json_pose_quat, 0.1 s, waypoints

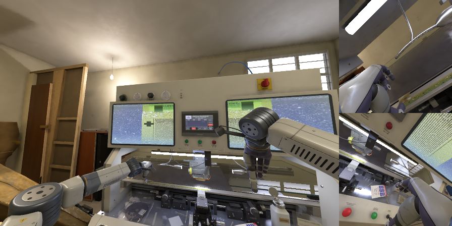R 625 17 185, 0 0 -100, 100 0 0, 96, tips 15 -12 123, 21 106 124, 4 106 125, -13 107 122, -28 104 102. L 722 569 40, 48 16 -86, -82 -27 -50, 41, tips 16 -9 117, 15 -85 118, 6 -43 75, -10 -40 66, -21 -39 60. Base. Camera 124 46 376, 85 52 10, 52 -85 0
{"right": {"position": [0.625, 0.017, 0.185], "rotation": [0.000, 0.707, 0.707, 0.000], "gripper": 0.096, "thumb": [0.015, -0.012, 0.123], "index": [0.021, 0.106, 0.124], "middle": [0.004, 0.106, 0.125], "ring": [-0.013, 0.107, 0.122], "little": [-0.028, 0.104, 0.102]}, "left": {"position": [0.722, 0.569, 0.040], "rotation": [0.211, -0.781, 0.568, -0.151], "gripper": 0.041, "thumb": [0.016, -0.009, 0.117], "index": [0.015, -0.085, 0.118], "middle": [0.006, -0.043, 0.075], "ring": [-0.010, -0.040, 0.066], "little": [-0.021, -0.039, 0.060]}, "base": [0.000, 0.000, 0.000]}

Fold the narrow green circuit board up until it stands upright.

{"left": {"position": [0.725, 0.571, 0.033], "rotation": [0.208, -0.782, 0.569, -0.148], "thumb": [0.015, -0.008, 0.117], "ring": [-0.009, -0.040, 0.066]}}
